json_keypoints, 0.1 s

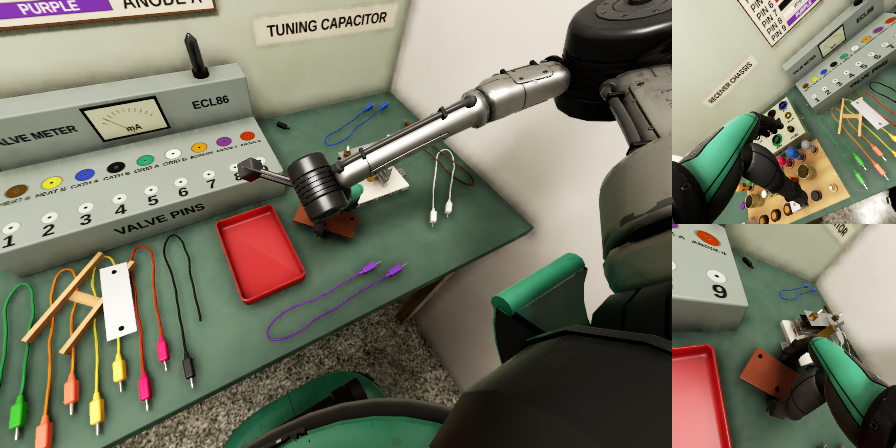R 418 -198 824, 1 0 -100, 70 -71 1, 64, tips 15 7 124, 24 86 125, 7 86 125, -10 41 59, -22 40 53. L 320 378 1071, 0 0 -100, -100 0 0, 96, tips 15 12 123, 21 -106 124, 4 -106 125, -13 -107 122, -28 -104 102. Base. Head -28 47. Camera 135 -37 1259, 49 -32 -82, -46 -89 7
{"right": {"points": [417.0, -197.8, 943.9, 388.8, -167.7, 823.6, 447.7, -227.7, 824.2], "thumb": [14.5, 6.9, 124.2], "index": [23.9, 85.9, 125.3], "middle": [6.6, 86.1, 125.3], "ring": [-10.4, 40.6, 59.4], "little": [-22.3, 40.4, 53.5]}, "left": {"points": [319.9, 378.0, 1191.0, 261.9, 377.9, 1071.1, 377.9, 378.0, 1071.0], "thumb": [15.1, 12.0, 123.1], "index": [21.1, -105.7, 124.2], "middle": [4.0, -106.2, 125.3], "ring": [-12.5, -106.9, 121.5], "little": [-28.1, -104.4, 102.2]}, "base": [0.0, 0.0, 0.000], "head": [-0.481, 0.820]}

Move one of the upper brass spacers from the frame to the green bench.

{"right": {"points": [417.1, -197.7, 953.1, 388.6, -167.3, 832.8, 448.2, -228.0, 833.4], "thumb": [15.1, 7.0, 124.2], "index": [23.8, 86.4, 125.3], "middle": [6.5, 86.6, 125.3], "ring": [-10.4, 40.5, 63.8], "little": [-21.2, 39.2, 57.3]}, "left": {"points": [320.0, 378.0, 1191.0, 261.9, 377.9, 1071.1, 377.9, 378.0, 1071.0]}, "base": [-0.1, 0.0, 0.000]}
